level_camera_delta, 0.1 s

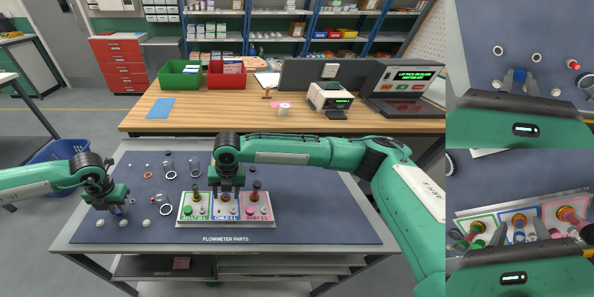R 12 513 346, 0 100 -2, 100 0 -1, 58. L -351 550 310, -1 100 1, 100 1 -1, 27. Base. Head 0 41. Camera 577, 0 66 75, 100 0 0

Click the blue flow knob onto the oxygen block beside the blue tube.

R500496500500500500500 L500494500500500500489 B500500500
